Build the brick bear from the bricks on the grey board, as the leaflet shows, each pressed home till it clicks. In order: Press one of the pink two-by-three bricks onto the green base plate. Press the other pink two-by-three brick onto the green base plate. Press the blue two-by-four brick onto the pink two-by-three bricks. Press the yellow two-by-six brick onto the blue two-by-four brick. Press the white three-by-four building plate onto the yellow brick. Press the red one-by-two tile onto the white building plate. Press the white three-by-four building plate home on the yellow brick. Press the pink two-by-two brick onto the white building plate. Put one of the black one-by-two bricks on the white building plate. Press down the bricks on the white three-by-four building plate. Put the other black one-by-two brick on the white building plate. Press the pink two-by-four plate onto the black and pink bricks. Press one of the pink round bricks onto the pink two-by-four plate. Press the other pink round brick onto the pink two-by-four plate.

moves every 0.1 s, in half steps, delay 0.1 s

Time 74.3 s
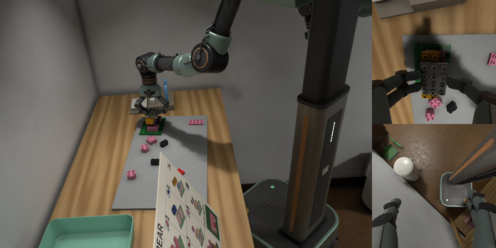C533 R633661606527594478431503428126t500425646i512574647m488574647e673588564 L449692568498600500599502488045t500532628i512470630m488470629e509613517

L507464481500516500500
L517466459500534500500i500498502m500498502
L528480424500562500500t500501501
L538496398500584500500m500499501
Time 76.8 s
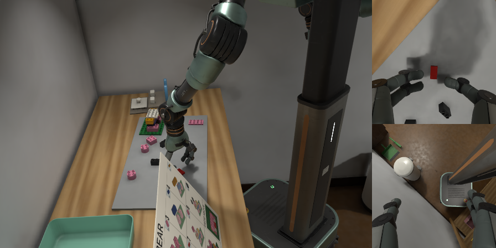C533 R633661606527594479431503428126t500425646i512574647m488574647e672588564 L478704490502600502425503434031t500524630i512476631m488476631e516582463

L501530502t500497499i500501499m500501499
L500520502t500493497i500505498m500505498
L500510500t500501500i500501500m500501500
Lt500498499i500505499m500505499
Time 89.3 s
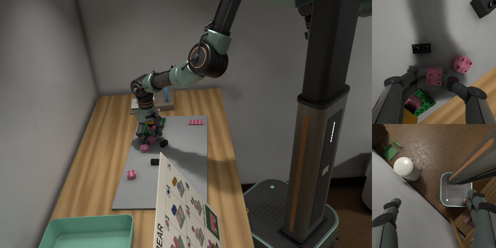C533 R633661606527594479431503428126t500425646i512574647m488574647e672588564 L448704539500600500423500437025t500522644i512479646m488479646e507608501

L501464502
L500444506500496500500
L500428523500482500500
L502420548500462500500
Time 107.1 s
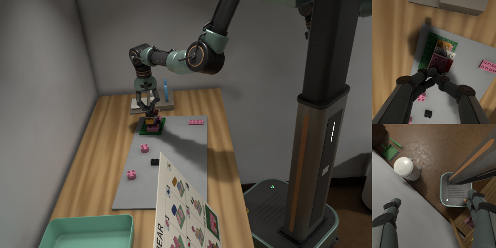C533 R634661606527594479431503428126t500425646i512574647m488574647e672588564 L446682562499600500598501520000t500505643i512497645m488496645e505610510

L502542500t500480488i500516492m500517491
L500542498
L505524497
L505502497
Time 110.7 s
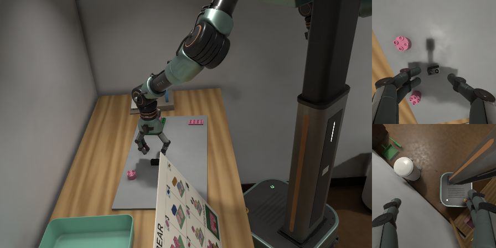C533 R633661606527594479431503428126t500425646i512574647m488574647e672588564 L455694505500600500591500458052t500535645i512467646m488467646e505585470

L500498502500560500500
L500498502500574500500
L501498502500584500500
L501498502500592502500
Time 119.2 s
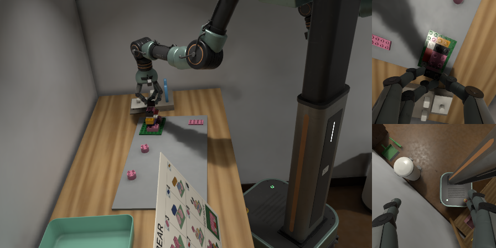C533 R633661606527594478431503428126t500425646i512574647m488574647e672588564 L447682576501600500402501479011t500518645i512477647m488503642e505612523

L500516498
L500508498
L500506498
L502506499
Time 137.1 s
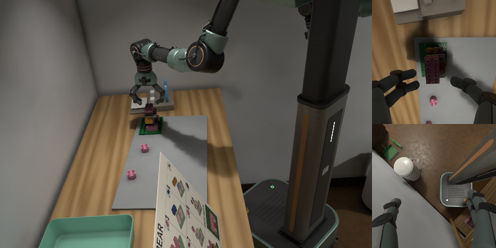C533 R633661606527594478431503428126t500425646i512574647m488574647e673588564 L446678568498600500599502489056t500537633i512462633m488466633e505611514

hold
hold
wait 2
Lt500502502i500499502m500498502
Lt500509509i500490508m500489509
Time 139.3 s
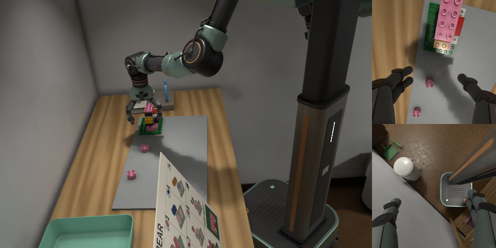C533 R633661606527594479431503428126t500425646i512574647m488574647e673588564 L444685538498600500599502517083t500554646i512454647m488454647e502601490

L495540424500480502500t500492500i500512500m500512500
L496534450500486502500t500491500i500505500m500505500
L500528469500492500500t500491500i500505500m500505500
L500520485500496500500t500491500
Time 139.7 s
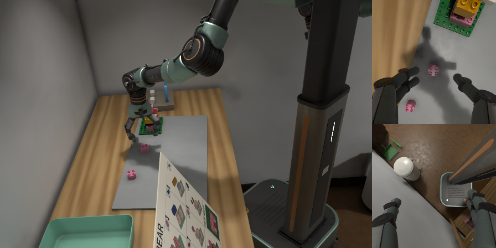C533 R633661606527594479431503428126t500425646i512574647m488574647e673588564 L443693526498600500596502528064t500544646i512463647m488463647e503599487

Lt500491500
Lt500494499i500506499m500506499
Lt500498500i500501500m500501500
Lt500498500
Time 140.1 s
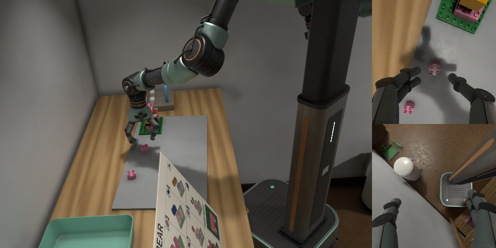C533 R633661606527594479431503428126t500425646i512574647m488574647e673588564 L443694525498600499596502529051t500535645i512467647m488467647e503599487

Lt500499500
hold
L501498502i500499500
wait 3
L501512502500500498500t500495500i500505500m500505500
L501526502501500496500
L502534500t500495500i500505500m500505500
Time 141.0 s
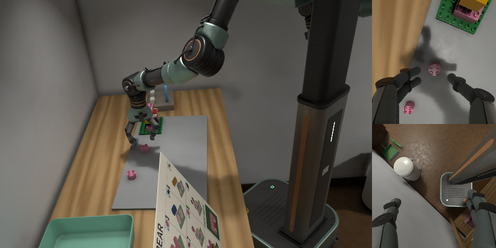C533 R633661606527594479431503428126t500425646i512574647m488574647e672588564 L443696526499600500596501529048t500533645i512468647m488468647e503601490

L502532500
L502526500500500500500t500490498i500507499m500507499
L502518500t500497499i500503499m500502499
Lt500501500i500501500m500499500
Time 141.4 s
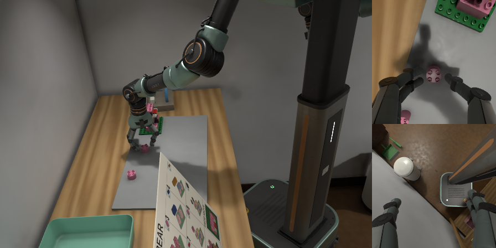C533 R633661606527594479431503428126t500425646i512574647m488574647e672588564 L443703526500600500596500529035t500526645i512474646m488474646e503604494

Lt500504501i500498500m500498500
Lm500498501
hold
Lt500496500i500504500m500503500
Lt500495500m500505500
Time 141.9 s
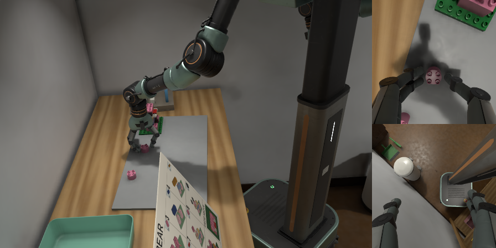C533 R633661606527594479431503428126t500425646i512574647m488574647e672588564 L443704526500600500596500529038t500528645i512473646m488473647e503604495

Lm500505500
Lt500495500i500504500m500505500
L500500500t500495500i500504500m500505500
Li500504500m500505500
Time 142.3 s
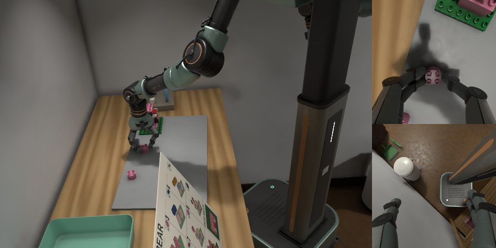C533 R633661606527594479431503428126t500425646i512574647m488574647e672588564 L443704526500600500596500529027t500522645i512478646m488479647e503604495

Lt500501500i500501500m500505500
Lt500494498i500503499m500504498
Lt500484494i500511497m500511496
Lt500476489i500516494m500517493
L502496500t500481492i500513495m500513495
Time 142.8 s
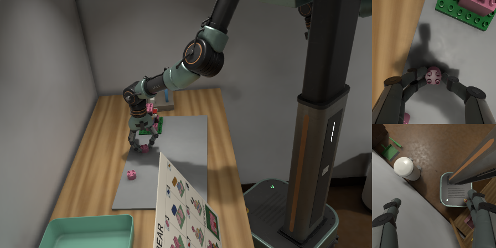C533 R633661606527594479431503428126t500425646i512574647m488574647e672588564 L443704526500600500596500529023t500520645i512480646m488480646e503604495

L502484500t500482493m500514495
L501470502i500514495
L500446506
L503428513500504500500
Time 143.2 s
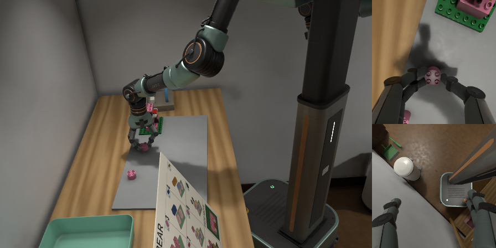C533 R633661606527594479431503428126t500425646i512574647m488574647e672588564 L443700526500600500596500529023t500520645i512480646m488480646e503601490

L506412541500514500500
L511408571500524500500t500480492i500516495m500516494
L512422598500532500500t500478491i500518494m500518493
L512442613500538498500t500475489i500520493m500520492
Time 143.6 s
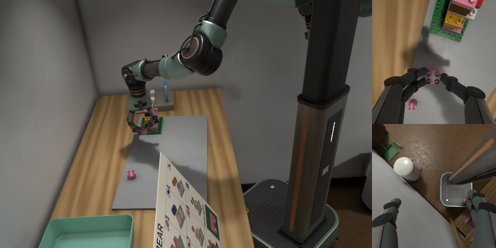C533 R633661606527594479431503428126t500425646i512574647m488574647e672588564 L444682536499600500599501516022t500520645i512480646m488480646e501598488

L512466606500536498500
L510480591500530500500t500476489
L509494560500520500500i500520492
L507500539500514500500
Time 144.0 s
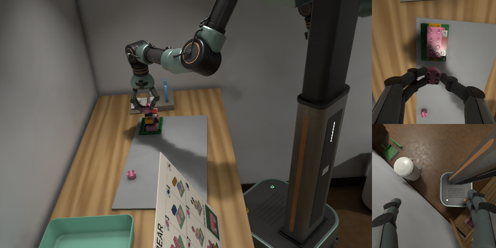C533 R633661606527594478431503428126t500425646i512574647m488574647e672588564 L446675557500600500600500493022t500519645i512480646m488480646e502607502

L504502517
hold
hold
hold
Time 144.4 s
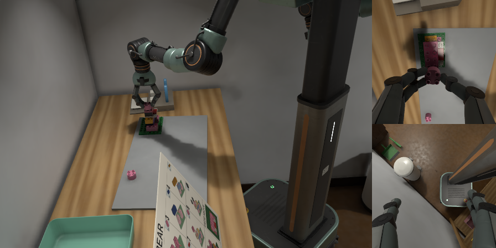C533 R633661606527594479431503428126t500425646i512574647m488574647e672588564 L446676560500600500599500489022t500519645i512480646m488480646e503608505

hold
L499500504500490500500
L496502507500482500500
L496506507500486500500
L500510502500494500500
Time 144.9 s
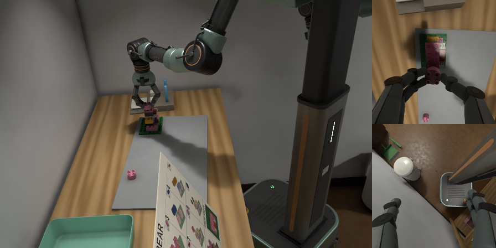C533 R633661606527594479431503428126t500425646i512574647m488574647e672588564 L446676561500600500600500497022t500519645i512480646m488480646e503608507

L502510500
L502508499
L502506499
L502508500
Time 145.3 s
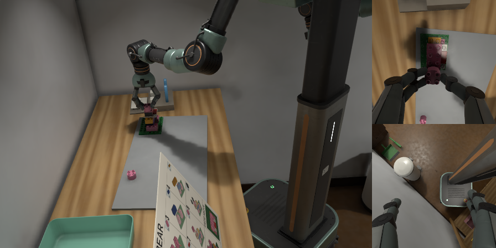C533 R633661606527594479431503428126t500425646i512574647m488574647e672588564 L446678561500600500600500498022t500519645i512480646m488480646e503609508

hold
hold
hold
L501506502494500500500
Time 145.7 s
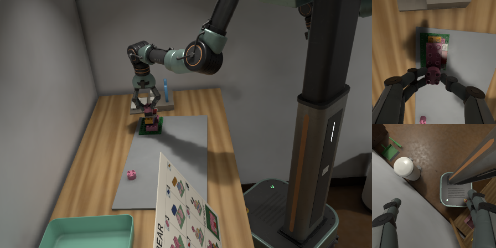C533 R634661606527594479431503428126t500425646i512574647m488574647e672588564 L446679561500600500600500498022t500519645i512480646m488480646e503609508

L501508504489500501500
L501512504492500500500
L501514504
hold
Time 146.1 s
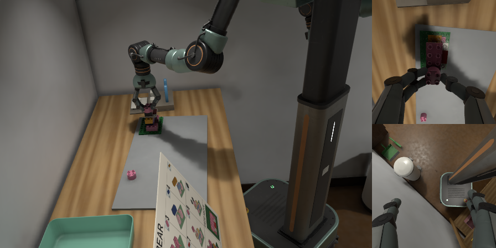C533 R634661606527594479431503428126t500425646i512574647m488574647e672588564 L446680561499600495600500498022t500519645i512480645m488481646e504610512

hold
L501508502
L501506502
hold
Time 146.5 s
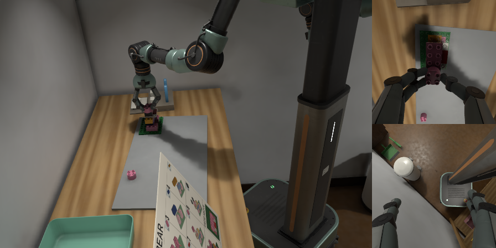C533 R634661606527594479431503428126t500425646i512574647m488574647e672588564 L446680561499600495600500498022t500519645i512480645m488481646e504610511

hold
L501504502504500499500t500482492i500515495m500516494
L501502502511500499500t500494498i500505499m500505499
L501500502t500501500i500499500m500499500
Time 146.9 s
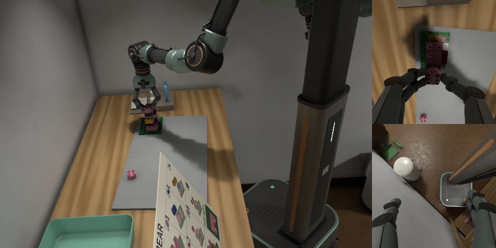C533 R634661606527594479431503428126t500425646i512574647m488574647e672588564 L446680561500600499600500498023t500520645i512480645m488480646e504610509

L501498502t500502500i500498500m500498500
L501488502t500503500i500497500m500497500
L502476500t500503500i500496500m500496500
L499462489t500513500i500488500m500488500
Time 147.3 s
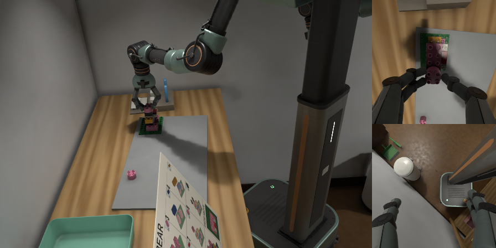C533 R633661606527594478431503428126t500425646i512574647m488574647e673588564 L446678562500600500600500498029t500524645i512477646m488477646e503609508

L497460470500498500500t500511500i500490500
L490478433500494500500i500492500
L487500400500490500500t500503500i500497501
L483516380500490500500
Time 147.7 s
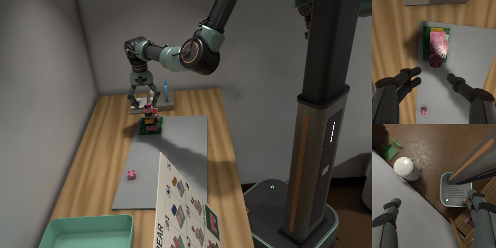C533 R633661606527594478431503428126t500425646i512574647m488574647e673588564 L444673549500600500600500502050t500534645i512467646m488467646e499601494

L482522378502490500500
L481526380502488500500
L481528380500488500500
L483530382500490500500
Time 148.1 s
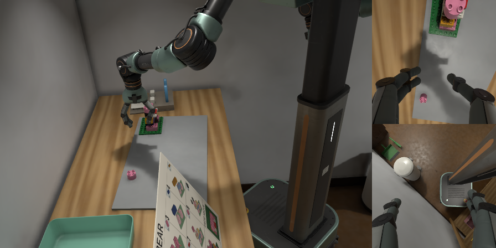C533 R633661606527594479431503428126t500425646i512574647m488574647e673588564 L440679523500600500600500510051t500534645i512466647m488466646e496587478

L482532384500490500500
L482536384500490500500
L484538386498490500500
L487538406498492501500
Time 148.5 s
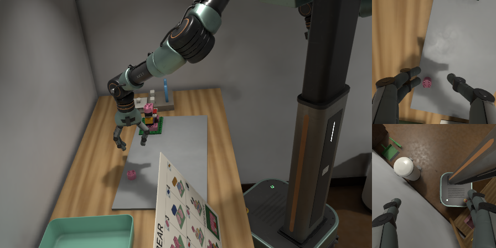C533 R633661606527594479431503428126t500425646i512574647m488574647e673588564 L436687498501600501599499517051t500534645i512466647m488466646e496582474

L491536430500494502500
L495530455500496502500
L498522477
L500512492
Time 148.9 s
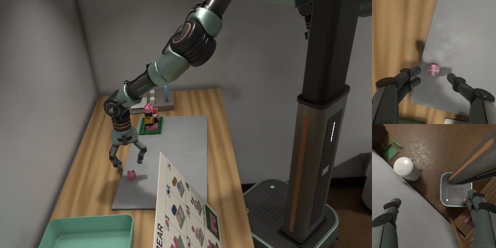C533 R633661606527594479431503428126t500425646i512574647m488574647e673588564 L435694487500600501598500520051t500534645i512466647m488466646e496586477

hold
hold
hold
L500510500t500496500i500505500m500505500
L501524502
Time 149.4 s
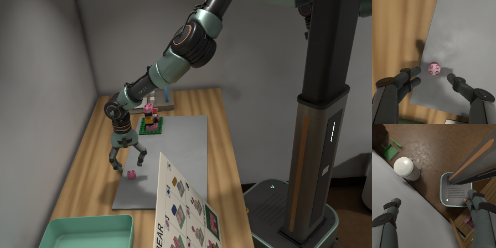C533 R633661606527594479431503428126t500425646i512574647m488574647e672588564 L435695487500600500598500520051t500534645i512467647m488466646e497587478

L503534505t500496500i500505500
L501534502
L502526500t500491498i500508498m500507498
L502518500t500498500i500503500m500502500
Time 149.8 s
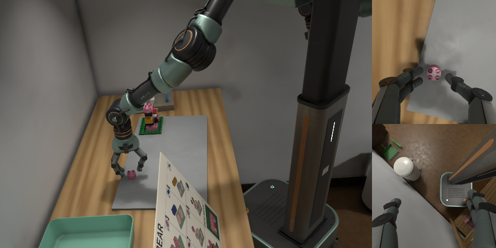C533 R633661606527594479431503428126t500425646i512574647m488574647e673588564 L435702487500600500598500520042t500530645i512472647m488471646e496593485

Lt500492499i500507499m500507499
Lt500503501i500497501m500498501
L502498500m500498501
Lt500504501
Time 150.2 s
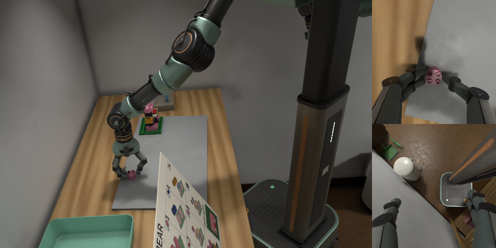C533 R633661606527594479431503428126t500425646i512574647m488574647e672588564 L435704487500600500598500520033t500526645i512476646m488475646e496594487

Lt500497500i500505500m500504500
L501498502t500496500i500505500m500505500
Lt500496500i500505500m500505500
Lt500496500i500505500m500505500
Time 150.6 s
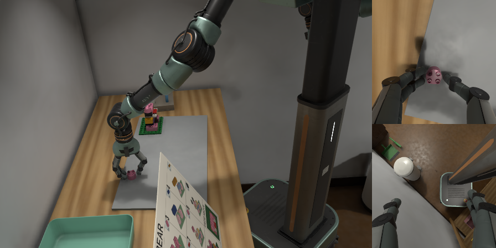C533 R633661606527594479431503428126t500425646i512574647m488574647e672588564 L435704487500600500598500520031t500525645i512478647m488477647e496594487

Lt500496500i500505500m500505500
Lt500496500i500505500m500505500
Lt500499500i500501500m500501500
Lt500490497i500508497m500507497
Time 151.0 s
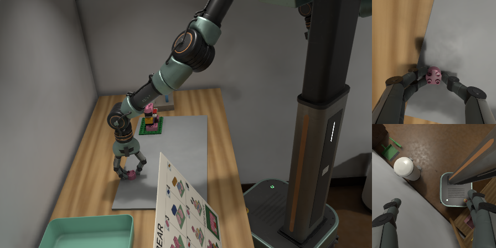C533 R633661606527594479431503428126t500425646i512574647m488574647e672588564 L435704487500600500598500520026t500523646i512480647m488480647e496594487

Lt500480492i500516494m500515494
Lt500474488i500521491m500520492
L502496500
L502484500t500475488i500521491m500520492
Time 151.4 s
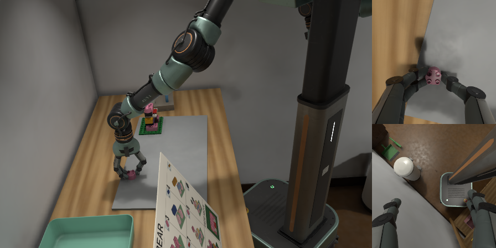C533 R633661606527594479431503428126t500425646i512574647m488574647e672588564 L435703487500600500598500520022t500521645i512481646m488481646e496594487

L501470502t500475489
L501448513500502500500
L503432528
L509424562500504500500
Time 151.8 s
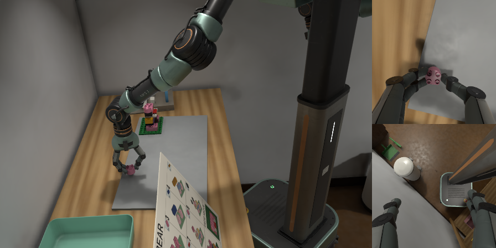C533 R633661606527594479431503428126t500425646i512574647m488574647e672588564 L435692491499600500598501519022t500520645i512481646m488481646e497587478

L515426595500506498500
L516432614500508498500
L516442622500510498500
L516452624502510500500
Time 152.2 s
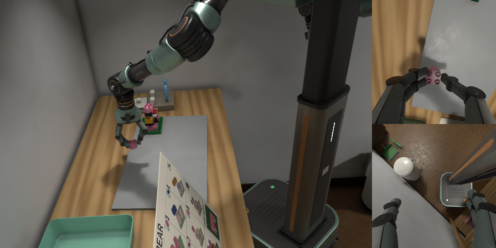C533 R633661606527594479431503428126t500425646i512574647m488574647e673588564 L438680511500600500599500514022t500520645i512481646m488481646e494581474

L517456628502508500500
L519462629500508500500
L518468631500508498500
L518474631500510500500
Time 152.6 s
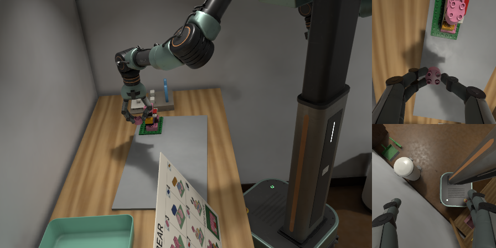C533 R633661606527594479431503428126t500425646i512574647m488574647e672588564 L441673538500600500600500508022t500520645i512481646m488481646e496593485

L518478631500510500500
L518486633500510500500
L517496626500508500500
L517510610500508500500
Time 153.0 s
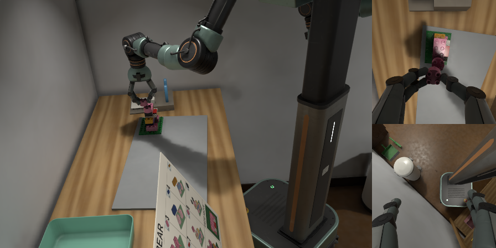C533 R633661606527594479431503428126t500425646i512574647m488574647e672588564 L444670565500600500600500501022t500520645i512481646m488481646e500608509

L514520584500506500500
L508526550
L505524522
L503516505
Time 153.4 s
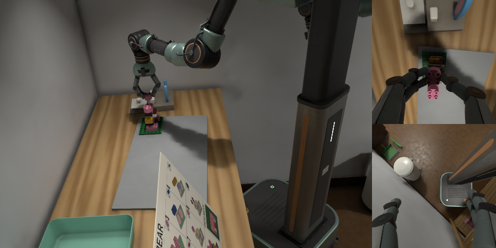C533 R633661606527594478431503428126t500425646i512574647m488574647e672588564 L445675578500600500600500498022t500520645i512481646m488481646e503612523

hold
L500500498
hold
hold
L502504499
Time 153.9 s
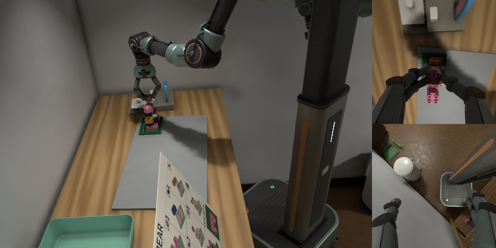C533 R633661606527594478431503428126t500425646i512574647m488574647e672588564 L445676578500600500600500498022t500520645i512481646m488481646e503612524

L502510499
L502512499
L502508499
L502508500
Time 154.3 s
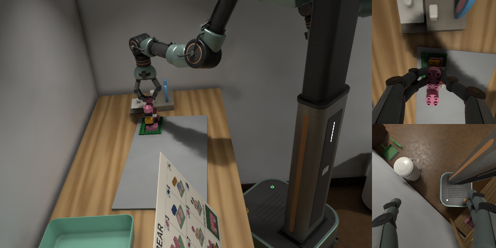C533 R633661606527594478431503428126t500425646i512574647m488574647e672588564 L446678577500600500600500498022t500520645i512481646m488481646e504612524

L502508500
L502504500
hold
hold
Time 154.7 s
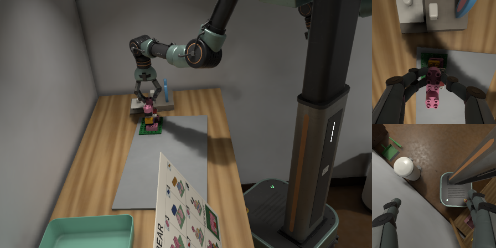C533 R634661606527594478431503428126t500425646i512574647m488574647e672588564 L446679577500600500600500498022t500520645i512481646m488482646e504612524

L501506496506500500500
L501510494510498501500
L501512494508498500500
L501514496
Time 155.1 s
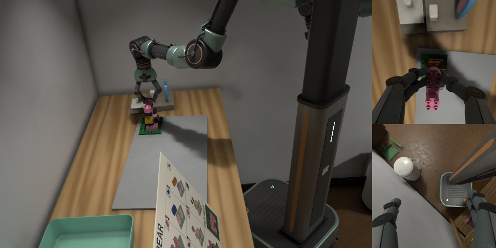C533 R634661606527594478431503428126t500425646i512574647m488574647e672588564 L446680577500600505600500499022t500521645i512481646m488482646e504612521

hold
hold
L500508498
L500506498
